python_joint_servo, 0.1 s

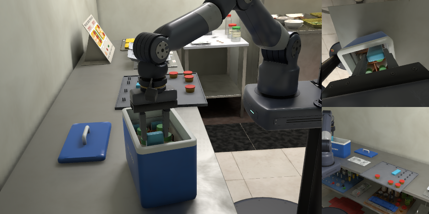R joints -41 59 43 1 77 -62, 533 413 210, 1 3 -100, 98 22 2, 46. Torso joints 582. Base. Camera 541 1224 629, -3 -92 -39, -100 5 -4
arm.servo_j([-0.713, 1.028, 0.744, 0.013, 1.338, -1.082])
arm.gripper.move(0.046)
torso.move(0.582)
base.move(0.000, 0.000, 0.000)

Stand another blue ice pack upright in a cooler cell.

arm.servo_j([-0.717, 1.056, 0.809, 0.005, 1.235, -1.074])
arm.gripper.move(0.043)
